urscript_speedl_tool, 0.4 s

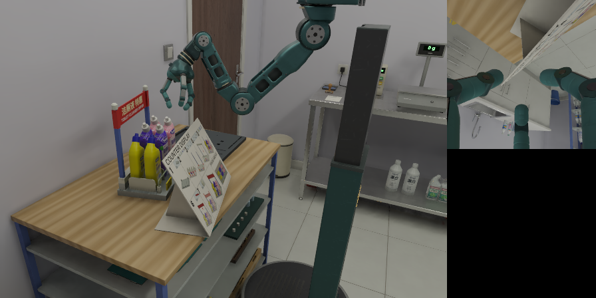R -150 343 1146, -3 86 -51, 98 -6 -16, 50, tips 0 -33 152, 29 17 152, -29 17 152. Base. Camera 718, 1 41 91, 100 -2 0

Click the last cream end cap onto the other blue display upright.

speedl(in_tool([-0.024, -0.008, -0.035, 0.08, 0.00, -0.06]), a=5)
rq_move(169)
set_thumb([0.000, 0.000, 0.000])
set_index([0.000, 0.000, 0.000])
set_middle([0.000, 0.000, 0.000])
set_base([0.000, 0.000, 0.000])
